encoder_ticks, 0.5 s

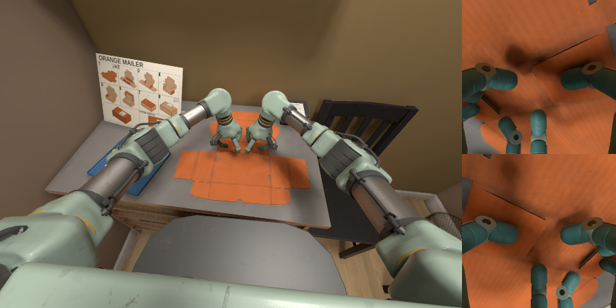R joints 63 10 -63 56 97 -100 -20, 607 -41 16, 0 22 -98, 0 98 22, 47, tips 0 -32 133, 27 16 132, -27 16 132. L joints 63 10 -64 57 97 -100 -20, 606 39 16, 0 -22 -97, 0 97 -22, 48, tips 0 32 133, 28 -16 133, -27 -16 133. Torso joints 406. Base. Head 5 52. Camera 102 7 614, 61 5 -79, 9 -100 0
2768,2157,1326,2683,3153,906,1819,47,0,-32,133,27,16,132,-27,16,132,2768,2159,1322,2691,3151,914,1822,48,0,32,133,28,-16,133,-27,-16,133,406,0,0,2048,2105,2640

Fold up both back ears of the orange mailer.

2812,2200,1325,2768,3230,825,1905,48,0,-33,134,28,16,132,-28,16,132,2813,2201,1322,2771,3230,831,1904,49,0,33,135,28,-16,132,-28,-16,132,406,0,0,2048,2107,2639
